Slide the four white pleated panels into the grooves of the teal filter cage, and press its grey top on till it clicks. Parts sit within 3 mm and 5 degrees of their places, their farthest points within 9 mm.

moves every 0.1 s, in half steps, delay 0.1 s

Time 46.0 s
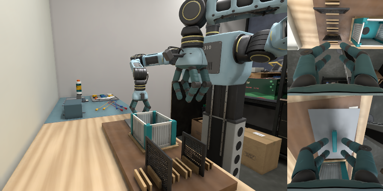C510 R493560441500600500594500534030t519477631i519523631m481523631r481477631e487484514 L532518351500600500459500591022t519519631i519481631m481481631r481519631e603461321

R501536502498500501500
R503520501
hold
R503502501
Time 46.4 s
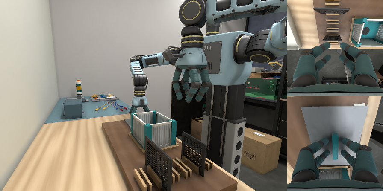C510 R493567441500600500594500535030t519477631i519523631m481523631r481477631e487486513 L532518351500600500458500591022t519519631i519481631m481481631r481519631e603460321

hold
hold
Rt500505500i500495500m500495500r500506500
hold
Rt500506500i500495500m500495500r500506500
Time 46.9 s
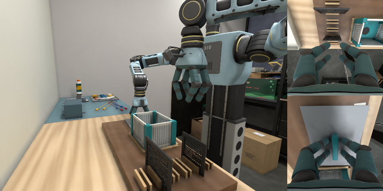C510 R493568441500600500594500535026t519479631i519521631m481521631r481479631e487486513 L532518351500600500458500591022t519519631i519481631m481481631r481519631e603460321

Rt500506500i500495500m500495500r500506500
Rt500505500i500495500m500495500r500506500
Rt500506500i500495500m500495500r500506500
Rt500506500i500495500m500495500r500506500
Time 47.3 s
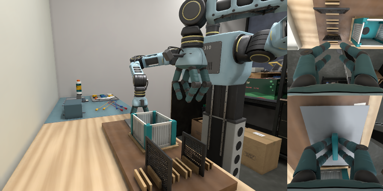C510 R493568441500600500594500535013t519486631i519515631m481515631r481486632e487486513 L532518351500600500459500591022t519519631i519481631m481481631r481519631e603460321

Rt500501500i500499500m500499500r500502500
Rt500510495i500485493m500485493r500516492
Rt500519490i500471484m500471484r500529483
Rt500525485i500463475m500463475r500537474
hold
R501490502t500523486r500535475
R501476502
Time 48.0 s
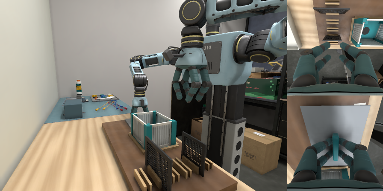C510 R493568441500600500594500535007t519490630i519513631m481513631r481489631e487486513 L532518351500600500459500591022t519519631i519481631m481481631r481519631e603460321

R501452502t500522487
R503424501
R502402499
R502384499
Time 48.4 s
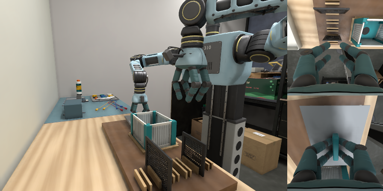C510 R493561441500600500594500534007t519490630i519513631m481513631r481490631e487484514 L532518351500600500459500591022t519519631i519481631m481481631r481519631e603460321

R505378491
R507382477502498499500e493454484
R517406451e481460452
R526440416502496499500e471470410 L502500499
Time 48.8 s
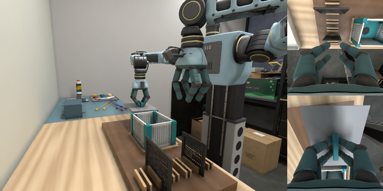C510 R493542439499600499594501535007t519490630i519513631m481513631r481490631e488477516 L532518351500600500458500591022t519519631i519481631m481481631r481519631e603460321

R535470392500494500500e470482384
R537488378500494500500
R539496377500494500500
R539498377498494501500
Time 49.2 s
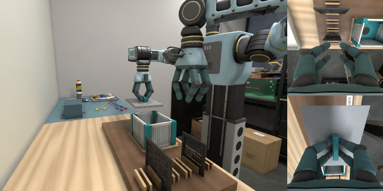C510 R498534424500600501593500537007t519490630i519513631m481513631r481490631e483473498 L532518351500600500458500591022t519519631i519481631m481481631r481519631e603460321

R540502379497494499500
R539506382497494499500
R533516398
R524526426
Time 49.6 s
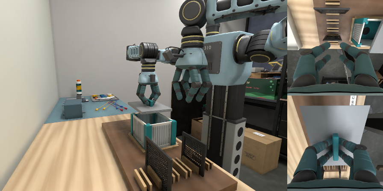C510 R504534403500600501591499540007t519490630i519513631m481513631r481490631e484474476 L532518351500600500459500591022t519519631i519481631m481481631r481519631e603460321

R514526459496498502500
R506518484
hold
hold
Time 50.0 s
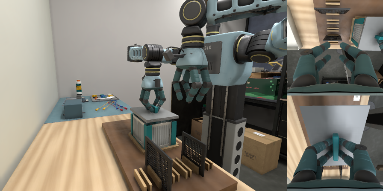C510 R507538393500600500591500542007t519490630i519513631m481513631r481490631e486476466 L532518350500600500459500591022t519519631i519481631m481481631r481519631e603460321

hold
hold
hold
hold
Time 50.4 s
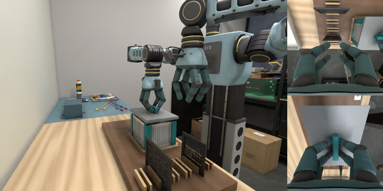C510 R507538393500600500591500542007t519490630i519513631m481513631r481490631e486476466 L532518350500600500459500591022t519519631i519481631m481481631r481519631e603460321

R500498504
hold
R500498504
hold
hold
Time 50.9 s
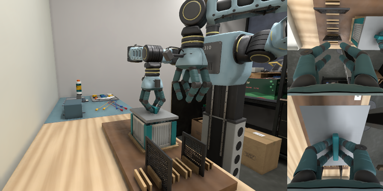C510 R507538393500600500591500542007t519490630i519513631m481513631r481490631e486476466 L532518350500600500459500591022t519519631i519481631m481481631r481519631e603460321

R499504503501500497500
R497510503
R499514503500502496500
R499512503t500521488i500464475m500464475r500535476
R501510502
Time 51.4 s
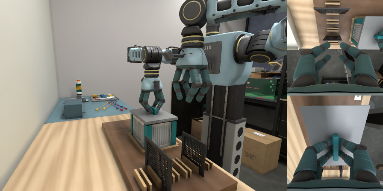C510 R507540393501600500591499542007t519490630i519513631m481513631r481490631e486477467 L532518350500600500459500591022t519519631i519481631m481481631r481519631e603460321

R502510504
R502510504
R502510504
hold
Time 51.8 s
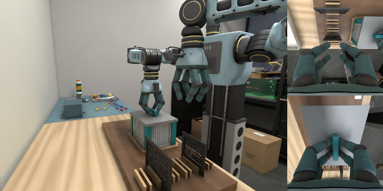C510 R507542393502600500591498541007t519489630i519513630m481513631r481489631e486478467 L532518350500600500459500591022t519519631i519481631m481481631r481519631e603460321

hold
hold
hold
hold
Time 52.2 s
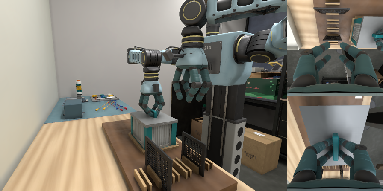C510 R507543393502600500591498541007t519489630i519513630m481513631r481490631e486478467 L532518350500600500458500591022t519519631i519481631m481481631r481519631e603460321

R501506502
R501512502
R501518502
R501522502
R501526502t500523487i500465477m500465477r500535475
R501530502
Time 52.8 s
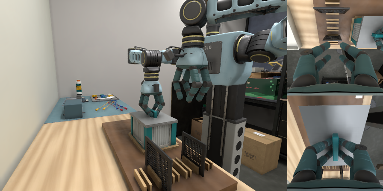C510 R507543393502600499591499541007t519489630i519512630m481513630r481489631e486479467 L532518351499600500459500591022t519519631i519481631m481481631r481519631e603460321

hold
hold
R498500501500500500500
hold
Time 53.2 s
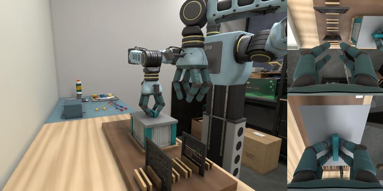C510 R507543393502600499591499541007t519489629i519512630m481513630r481489630e486479466 L532518351499600500459500591022t519519631i519481631m481481631r481519631e602460321

hold
L501498502
R500502500
hold
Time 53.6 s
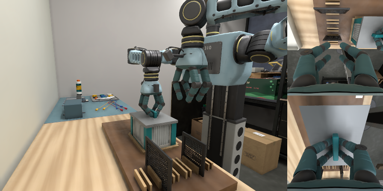C510 R507543393502600499591498541007t519489629i519513630m481513630r481490630e486479467 L532518351500600500459500591022t519519631i519481631m481481631r481519631e603460321

R501500502
R501498502
R501496502
R501492502
hold
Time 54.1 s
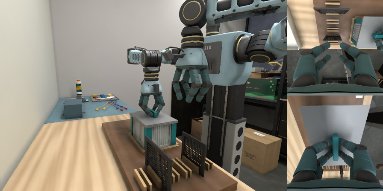C510 R507543393502600500591498541007t519489630i519513630m481513630r481489630e486479467 L532518350500600500459500591022t519519631i519481631m481481631r481519631e603460321

R501492502
hold
hold
hold
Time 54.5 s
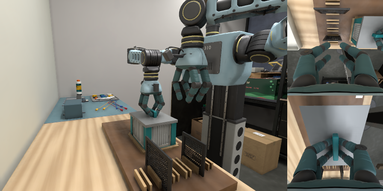C510 R506542393502600499591498541007t519489630i519513630m481513630r481489630e486478467 L532518350500600500459500591022t519519631i519481631m481481631r481519631e603460321

hold
R501500502
R501504502
R502506504
hold
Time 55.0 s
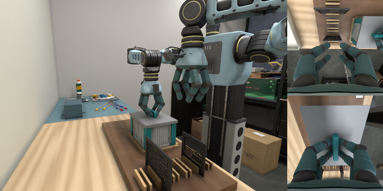C510 R507543392502600499591498541007t519489630i519513630m481513630r481489630e486479467 L532518350500600500458500591022t519519631i519481631m481481631r481519631e603460321

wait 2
R502504504t500512495i500480491m500480491r500519491
Rt500499500i500499500m500499500r500499500
Rt500498500i500502500m500502500r500498500
Rt500496500i500504500m500504500r500496500
Rt500491500i500510500m500510500r500490500
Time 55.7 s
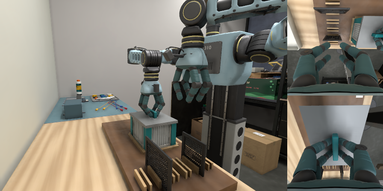C510 R507543393502600499591499541011t519487630i519514631m481514631r481487631e486479467 L532518350500600500459500591022t519519631i519481631m481481631r481519631e603460321

Rt500489501i500511500m500511500r500488500
Rt500490501i500512500m500507500r500486500
Rt500492501r500488500
Rt500494501i500501500
